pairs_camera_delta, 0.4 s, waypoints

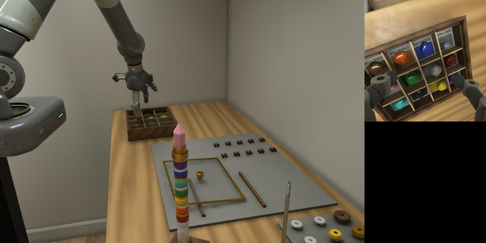R -173 -67 1303, 8 80 59, 16 -59 79, 100, tips 0 -63 175, 30 123 159, 0 60 178, -30 125 156. Base. Camera 486, -3 -94 -35

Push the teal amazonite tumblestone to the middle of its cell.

position x=-6 y=+25 z=+19 rotation rx=+0.1 ry=+12.1 rz=+4.4 grip=+1 thumb thumb_x=+0 thumb_y=+0 thumb_z=+0 index index_x=+0 index_y=+2 index_z=-2 middle middle_x=+0 middle_y=+0 middle_z=+0 ring ring_x=+0 ring_y=+1 ring_z=+0 | base forward=+0 left=+0 turn_left=+0.0
